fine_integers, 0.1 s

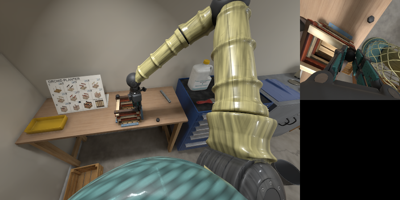R 618 -187 182, 0 0 -100, -100 6 0, 27. Base. Head -27 46. Camera 121 -38 781, 62 -32 -72, -45 -89 0
61782,-18675,18246,21587,-22822,-92,2655,0,0,0,-4719,8033

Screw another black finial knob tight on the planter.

61779,-18576,18126,15629,-27173,-52,0,-20,3,2,-4714,8031
